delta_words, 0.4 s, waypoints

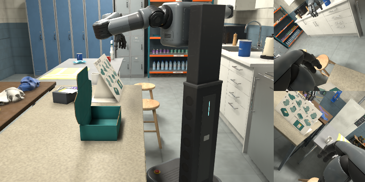R 318 206 2142, 0 100 0, -100 0 -8, 83, tips 17 -3 124, 28 96 125, 6 97 125, -17 96 121. L -122 213 1799, 1 100 -1, -52 0 -85, 69, tips 17 -4 123, 27 -89 124, 6 -89 124, -16 -90 121. Base. Camera 1325, 0 29 96, 100 0 0

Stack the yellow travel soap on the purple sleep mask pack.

R left 2 up 1 near 1 tipaway 0 close 1t500500500i500500500m500500500r500500500 L left 1 near 1 tipaway 0 close 1t500500500i500500500m500500500r500501500 B547505634
